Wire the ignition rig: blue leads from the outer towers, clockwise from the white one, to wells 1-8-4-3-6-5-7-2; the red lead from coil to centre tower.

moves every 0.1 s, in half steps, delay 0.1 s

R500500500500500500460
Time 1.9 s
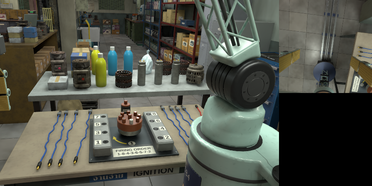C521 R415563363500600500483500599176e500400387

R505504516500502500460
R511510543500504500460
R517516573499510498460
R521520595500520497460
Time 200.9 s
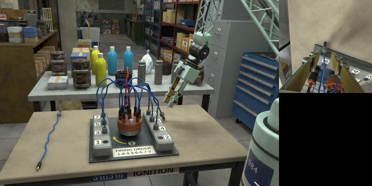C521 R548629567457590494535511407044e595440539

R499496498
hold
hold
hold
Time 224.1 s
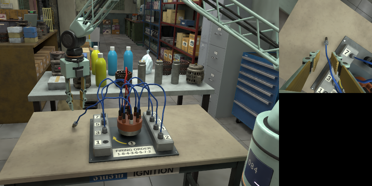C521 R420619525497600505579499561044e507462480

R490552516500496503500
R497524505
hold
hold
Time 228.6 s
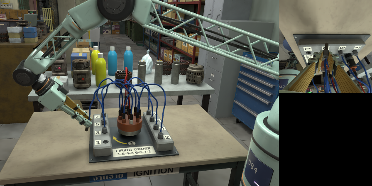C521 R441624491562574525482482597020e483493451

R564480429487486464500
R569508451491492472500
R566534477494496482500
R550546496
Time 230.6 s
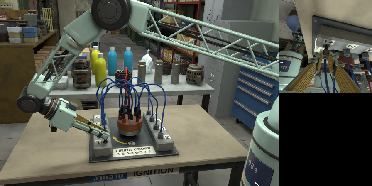C521 R462633478577558526469498595020e479500443

R504526502498500504500
R505530503498500507500
R508536504
R505536503
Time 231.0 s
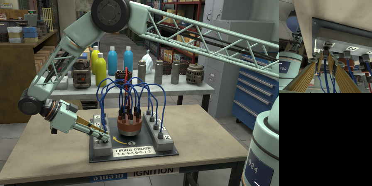C521 R462635478576559526469498595020e479501443

R505534503
R505526503
R503510500501500502500
R500500500500500500500
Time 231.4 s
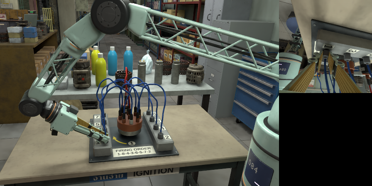C521 R462637478576559526469498595020e478503444

R498496501502500499500
R498496501
hold
hold
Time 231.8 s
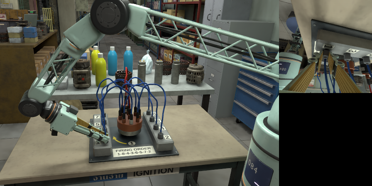C521 R462637478577559526469498595020e478503443

R500496500500500500515
hold
hold
hold
R490492497
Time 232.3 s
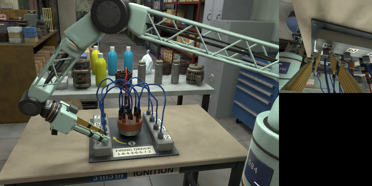C521 R462637478577559526469498595036e479502444

R477476493
R458458485501500502500
R443442479500500503500
R433430476498500507500
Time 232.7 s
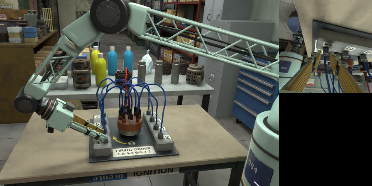C521 R457632476576559526469498595036e479502442

R433428479494500512500
R433428479492500516504
R430428479492500519500
R436436479494500515500
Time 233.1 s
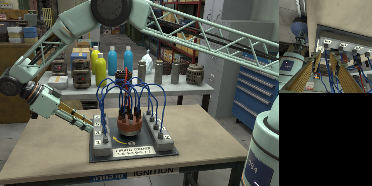C521 R443617471571566524469499595036e480495439

R448448482496500511500
R466470489497500505500
R486486495
hold
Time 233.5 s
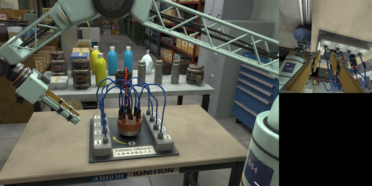C521 R432606468565573521469500595040e481491437

hold
hold
hold
R498502501
hold
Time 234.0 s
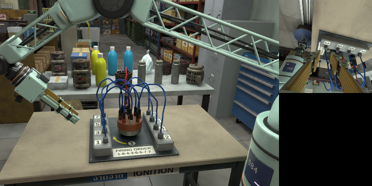C521 R432606468565573521469500595040e481491437

hold
hold
hold
hold
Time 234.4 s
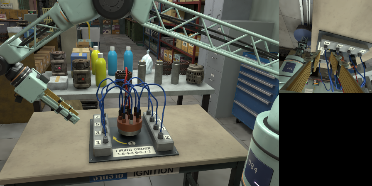C521 R432606468565573521469500595040e481491438

hold
hold
hold
hold
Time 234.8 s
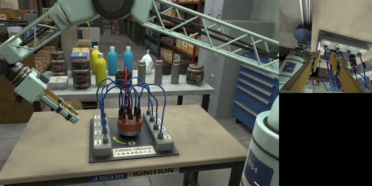C521 R432606468565573521469500595040e481491438

hold
hold
hold
hold
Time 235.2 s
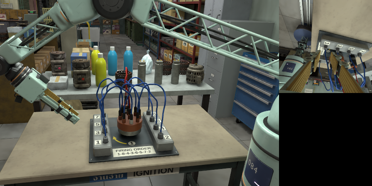C521 R432606468565573521469500595040e481491437

done
